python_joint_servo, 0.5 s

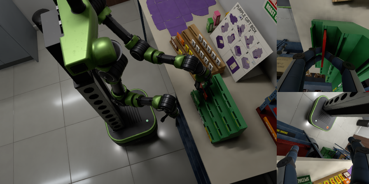R joints 42 -12 135 4 -110 -162, 279 -346 924, -17 47 -87, -52 71 48, 126, tips 0 -75 146, 12 74 147, -12 74 147. L joints -52 42 70 -19 -73 -126, 527 -334 1002, -3 -31 -95, 100 -7 -1, 1, tips 0 10 144, 12 -8 146, -12 -8 146. Torso joints 634. Base. Camera 150 -831 2210, 1 46 -89, 94 -30 -15
right.servo_j([0.728, -0.213, 2.352, 0.063, -1.917, -2.822])
right.gripper.move(0.126)
right.move_thumb(0.000, -0.075, 0.146)
right.move_index(0.012, 0.074, 0.147)
right.move_middle(-0.012, 0.074, 0.147)
left.servo_j([-0.899, 0.736, 1.215, -0.328, -1.273, -2.207])
left.gripper.move(0.001)
left.move_thumb(0.000, 0.010, 0.144)
left.move_index(0.012, -0.008, 0.146)
left.move_middle(-0.012, -0.008, 0.146)
torso.move(0.634)
base.move(0.000, 0.000, 0.000)

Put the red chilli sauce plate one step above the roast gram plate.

right.servo_j([0.728, -0.214, 2.353, 0.063, -1.916, -2.822])
left.servo_j([-0.914, 0.737, 1.171, -0.375, -1.250, -2.198])
left.gripper.move(0.000)
left.move_thumb(0.000, -0.002, 0.139)
left.move_index(0.012, 0.003, 0.141)
left.move_middle(-0.012, 0.002, 0.142)
